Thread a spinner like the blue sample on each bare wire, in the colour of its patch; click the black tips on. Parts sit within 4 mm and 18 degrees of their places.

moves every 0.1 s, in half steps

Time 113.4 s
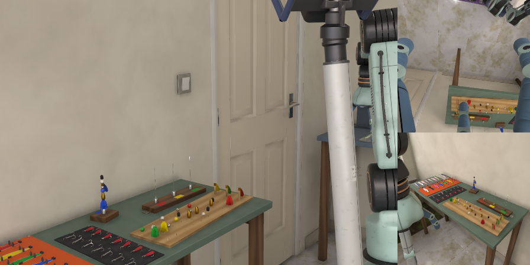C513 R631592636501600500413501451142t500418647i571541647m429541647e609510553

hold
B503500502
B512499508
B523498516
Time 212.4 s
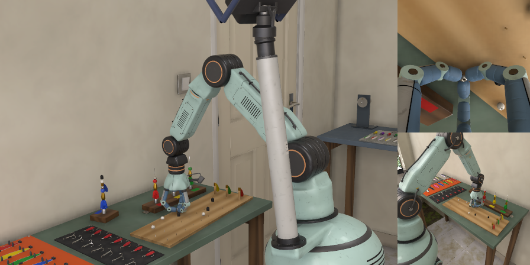C513 R475671676500600500468500405007t500488631i510505632m490506632e516540641

R502482504t500502499i497498498m503498498
R505456520
R507432538
R512420560
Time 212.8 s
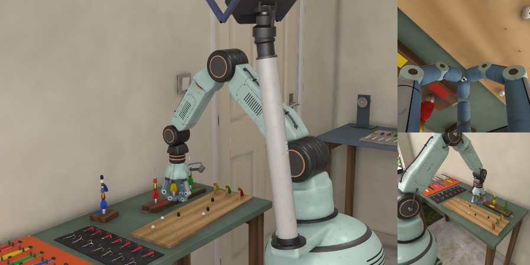C513 R476660682500600500468500405007t500488632i510505632m490506632e520536640

R516416576
R516418584
R516420588
R518422590
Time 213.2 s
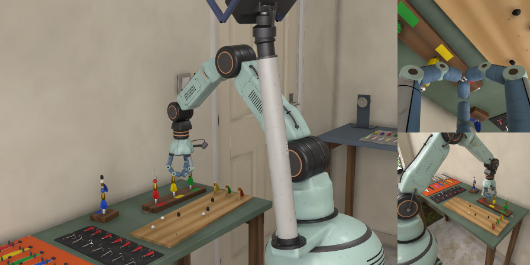C513 R480642700500600500468500405007t500488632i510505632m490506632e527533643

R518422590
R518430594
R519442598
R519474598
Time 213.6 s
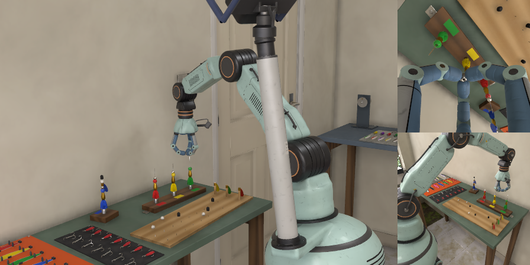C513 R484628721500600500468500405007t500488632i510505632m490506632e530537650

R516506588
R510522560
R505522532
R502514510
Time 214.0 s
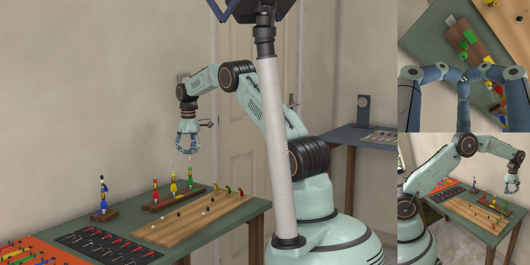C513 R486632732500600499468500405007t500488632i510505632m490506632e529547659

hold
hold
hold
R500504500
R500508500
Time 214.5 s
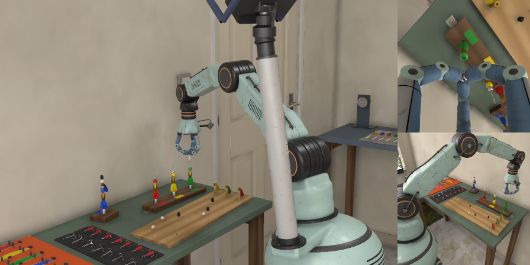C513 R486633732500600500468500405007t500488632i510505632m490506632e529547659

R500510500
R500510500
R500510500
R500512500
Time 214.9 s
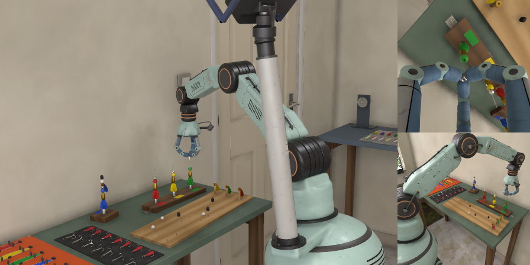C513 R486635732500600500468500405007t500488632i510505632m490506632e529548660

R500520500
R500528500
R500536500
R500542498
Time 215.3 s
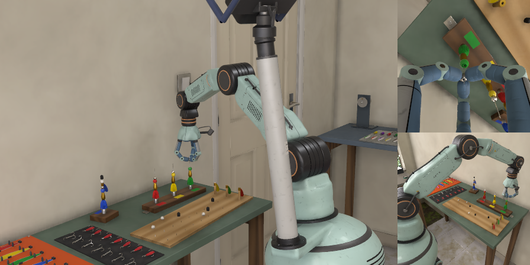C513 R486640732500600500468500405007t500488632i510505632m490506632e528550661

R500532500
R500518500i498499499m503499499
R500508500t500501500i499500500m501500500
R500504500t500499500i501501500m499500500
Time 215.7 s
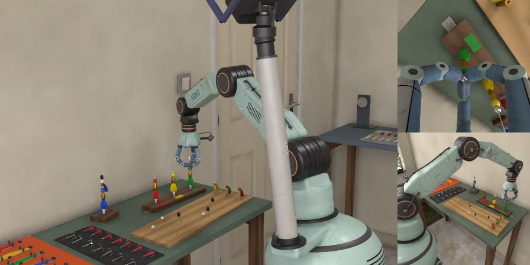C513 R486645732500600500468500405007t500488632i510505632m489506632e527551661

R500502500t500496500i503502500m497501500
Rt500494500i504502499m496502499
Rt500495500i505503500m496503500
hold
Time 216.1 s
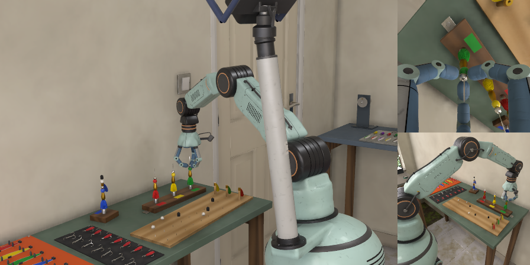C513 R486646732500600500468500405017t500483632i514508632m486508632e527551662

R500498500
R500488500
R500474500
R502448500
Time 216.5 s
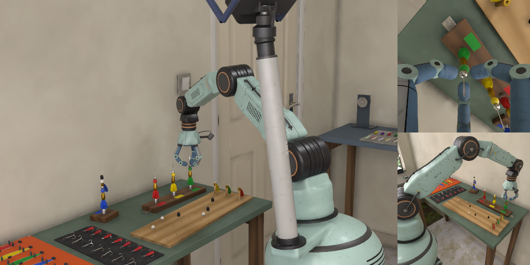C513 R486643732500600500468500405020t500482632i516509632m484509632e528550661

R504430498500504500500
R514442492500516500500
R528466483500530500500
R547486473500552500500
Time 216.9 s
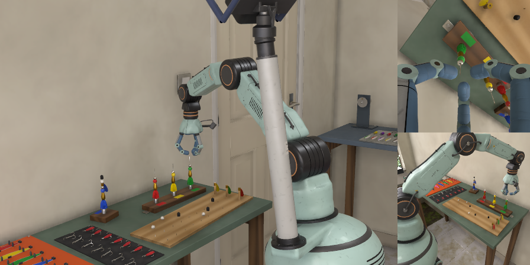C513 R490632730500600500457500410020t500482632i516509632m484509632e531543657

R565496464500570500500
R573510458498580500500
R573528458498580498500
R573558458498580498500
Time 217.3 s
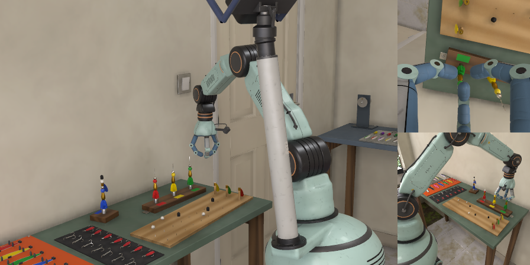C513 R504634722500600500415500447020t500482632i516509632m484509632e538533650

R573582458500580498500
R569590460500576498500
R561584464500568500500
R541558477500546500500
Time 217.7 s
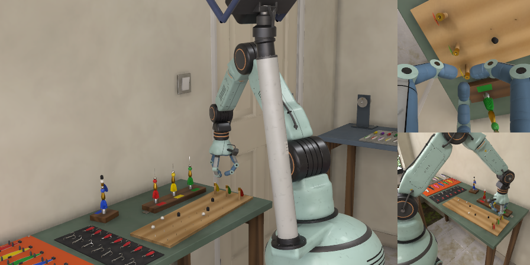C513 R519652713499600500400499500020t500482632i516509632m484509632e542532651

R522532487500524498500
R508514494500510498500
hold
hold
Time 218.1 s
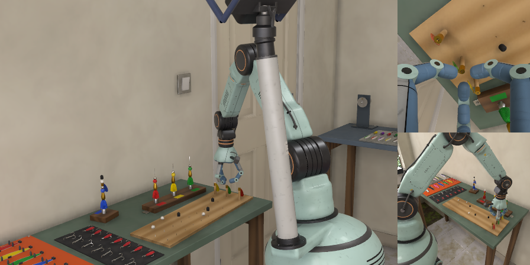C513 R522656711500600500401500512020t500482632i516509632m484509632e542532652

hold
R500506502
R500514502
R500522500
R498524500
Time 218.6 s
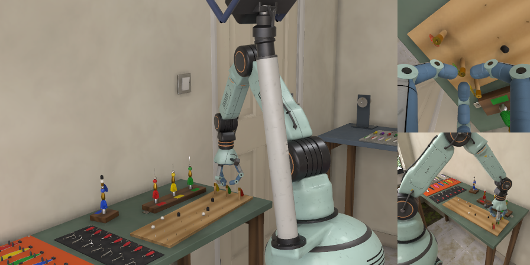C513 R522659712500600500401500512020t500482632i516509632m484509632e541534653

R498518500
R500512500t500505500i496498500m504498500
R500506500
R500504500t500505500i496498500m504497500
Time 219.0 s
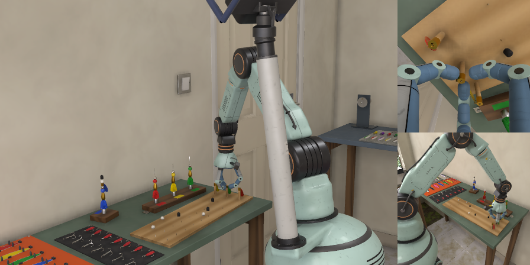C513 R522662711500600500401500512014t500485632i514508632m487508633e541535655

Rt500504500i496498500m504497500
Rt500504500i496498500m504497500
Rt500498500i496498500m501500500
Ri496498500m500500499
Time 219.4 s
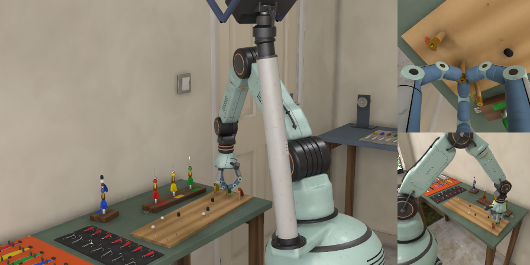C513 R522662712500600500401500512007t500488633i509506633m489506633e541535655

R500498500i496497500
R500492500i496497500
R498480502t500502499i498499498m503498498
R492452504500506500500t500503499i498499497m504498498
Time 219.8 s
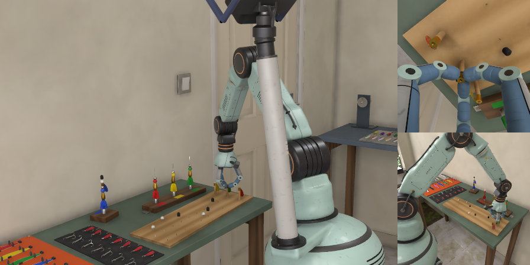C513 R522660712500600500401500512007t500486632i507504633m489506632e541535654

R484424508500514500500
R465408521500532500500
R445404531498548500500
R427418540498562500500t500503498i497499498m503498498
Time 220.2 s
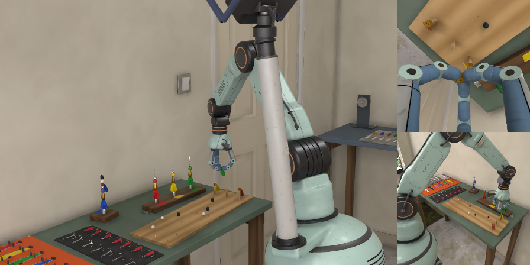C513 R514642716500600500406500534006t500486632i507504632m491506632e541530649

R419438546500570500500i497498498m503497498
R413462550500576500500
R415486548500574500500
R421498546500570500500
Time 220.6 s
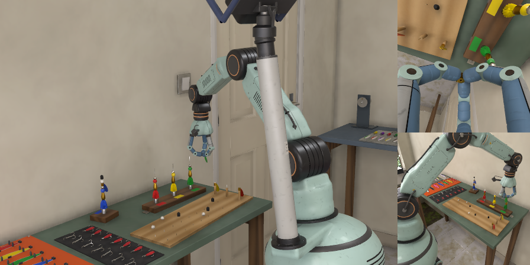C513 R497632726501600500437500578005t500487632i507504632m491506632e534538654

R429500540500560502500
R453502525500542502500
R476502513500522500500
R492500506502510500500i498499499m503498498
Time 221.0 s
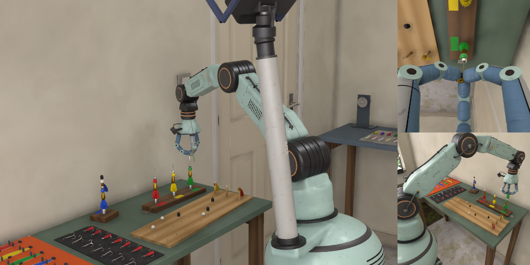C513 R486633732501600499465501594005t500487632i507504632m491506632e528548659

R498500502502502502500t500502499i499499500m502498499
R500500500
Ri499499499
Rm502498498
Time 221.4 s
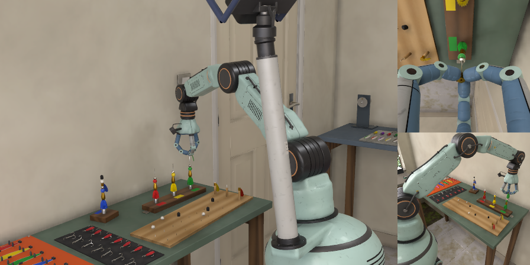C513 R485632732500600500466500594006t500487632i507504633m491506632e529547659

R500504500
R500508502
R500510502
R500510500
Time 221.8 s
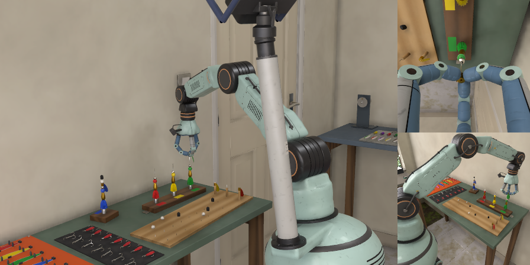C513 R485634732500600500466500594006t500487632i507504633m491506632e528548660

R500512498
R500514500
R500524500
R500536500
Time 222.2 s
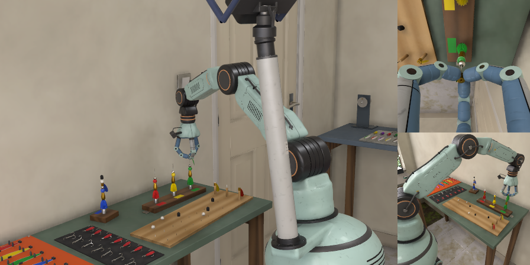C513 R486637732500600500466500594006t500487632i507504633m491506632e528549660

R500534500
R500524500
R500514500t500501500i499500500m501499500
Rt500499500i501501500m499501500
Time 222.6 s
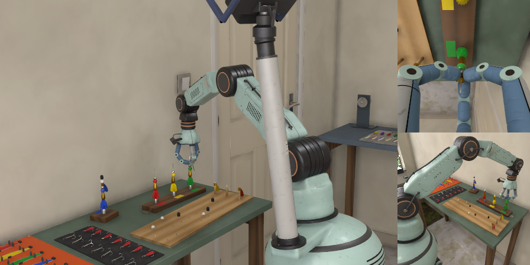C513 R486643732500600500466500594006t500487632i507504633m491506632e527551661

Rt500497500i503502500m497502500
Rt500495500i505502500m495503500
Rt500494500i508504500m494503500
Rt500498500m496501500
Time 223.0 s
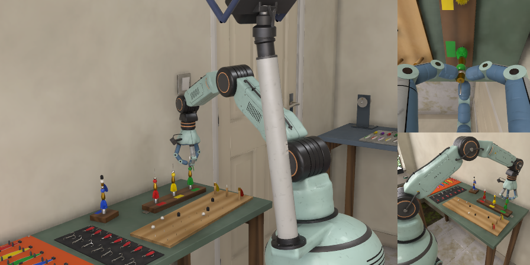C513 R486643732500600500466500594016t500481632i512507633m486509632e527551661

hold
R500492500
R500480500
R500460500
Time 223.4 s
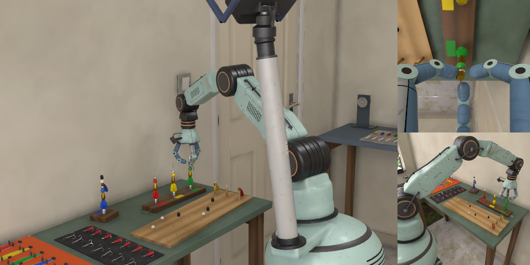C513 R485641732500600500466500594020t500481632i516509633m484509632e528550661

R502440498500498500500m500500501
R514448494500484500500
R530470487500464500500
R545498479500444500500
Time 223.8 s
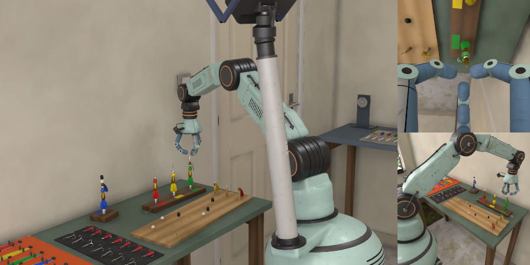C513 R489631731500600500454499589021t500481632i516509633m484509633e530544658

R555518473500430500500
R561548468500424500500
R563576468500422500500
R561592468500424498500
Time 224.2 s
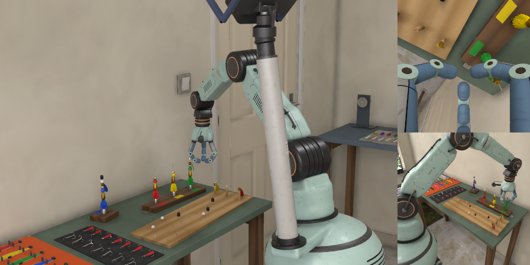C513 R501641724499600500414499551021t500481632i516509633m484509633e535538655

R555588473500430498500
R541566479500446500500
R524538487500470500500
R510516494500486500500
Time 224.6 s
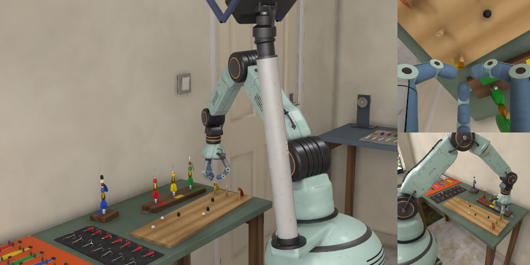C513 R510656720500600500401500514021t500481632i516509633m484509633e537539656

hold
R500500500
hold
hold
R500506500
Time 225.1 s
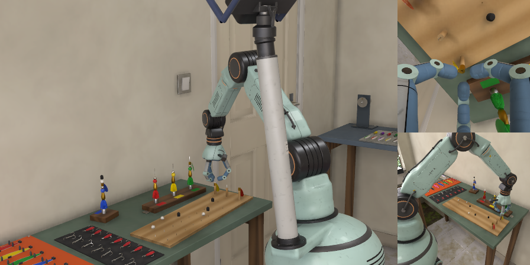C513 R511656720500600500401500512021t500481632i516509633m484509633e537539657

R500512502
R500520502
R500524500
R500520500
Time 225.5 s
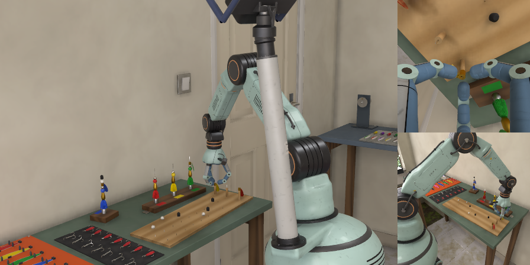C513 R511661720500600500401500512021t500481632i516509633m484509633e536541658

R500514500t500502500i498499500m503499500
R500508500t500505500i495498500m505497500
R500504500
Rt500504500i495498499m505497499
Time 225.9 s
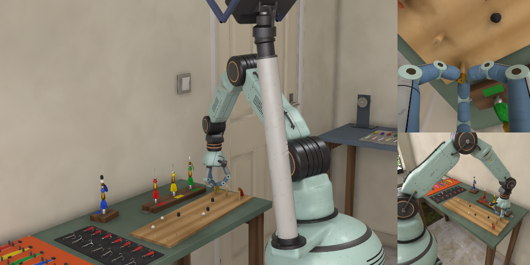C513 R511662720500600500401500512011t500486632i512507633m488507633e536542659

Rt500504500i495497499m505497499
Rt500504500i496497500m505497500
Rt500499500i496497501m500500499
Rt500501499i499499499m502498498
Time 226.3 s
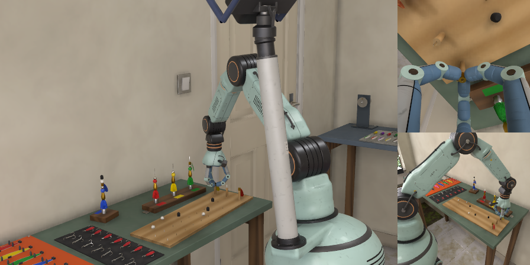C513 R511662720500600500401500512007t500487633i508505634m490506633e536542659

R500496500t500504497i497498496m505497495
R500486500
R494460498500506500500m505497497
R486432496500512500500
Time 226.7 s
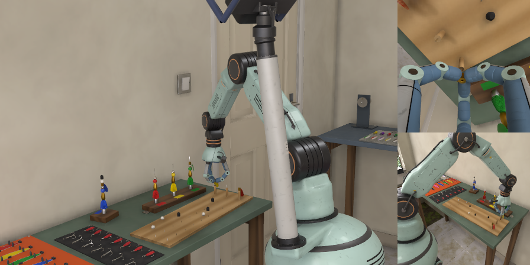C513 R510656720500600500401500515005t500488632i508505631m491506632e537540657

R466410495500526500500
R444402491498542498500
R424408488498556498500
R412418486500566500500
